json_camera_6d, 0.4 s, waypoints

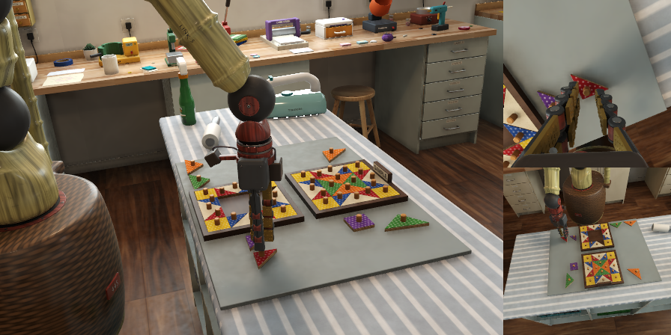R 18 134 989, 6 91 42, -17 42 -89, 24. Base. Camera 597, -7 -91 -42
{"arm": {"position": [0.018, 0.134, 0.989], "rotation": [0.983, 0.013, -0.181, -0.170, 0.420, -0.892], "gripper": 0.024}, "base": [0.000, 0.000, 0.000]}

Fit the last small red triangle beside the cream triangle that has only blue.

{"arm": {"position": [0.019, 0.152, 0.997], "rotation": [0.983, 0.009, -0.183, -0.170, 0.419, -0.892], "gripper": 0.000}, "base": [0.000, 0.000, 0.000]}
